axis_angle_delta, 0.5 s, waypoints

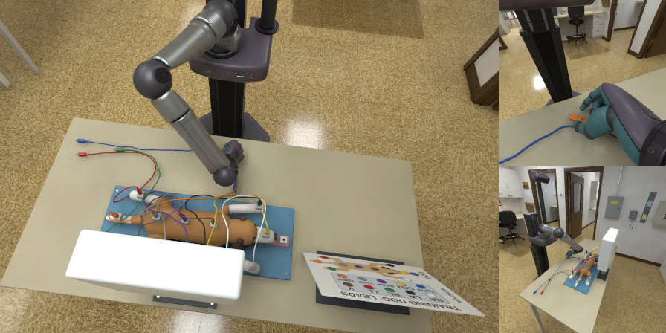R 342 45 21, -38 -49 -79, -79 62 0, 12, tips 15 27 125, 15 66 125, 7 43 74, -10 40 66, -22 39 59. Base. Camera 920 159 1079, -44 0 -90, -12 99 5

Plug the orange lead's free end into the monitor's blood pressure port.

position: -0.4 0.3 -0.9; gripper: 1.2; thumb: 0.0 0.0 0.0; index: 0.0 0.0 0.0; middle: 0.0 0.0 0.0; ring: 0.0 0.0 0.0; little: 0.0 0.0 0.0
